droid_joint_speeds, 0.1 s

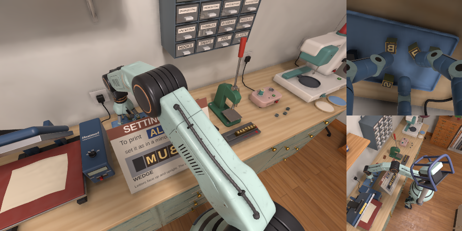R joints -15 53 63 -2 60 -57, 624 164 945, 0 -1 -100, 30 95 -1, 31, tips 0 -23 146, 20 11 147, -20 12 146. Torso joints 318. Base. Head -25 47. Camera 41 177 1569, 61 -29 -74, -42 -91 0

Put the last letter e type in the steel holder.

[-0.04, 0.18, -0.16, -0.01, 0.03, -0.10, 0.79, 0.000, 0.000, 0.000, 0.000, 0.000, 0.000, 0.000, 0.000, 0.000, 0.000, 0.000, 0.000, 0.00, 0.00, 0.00]
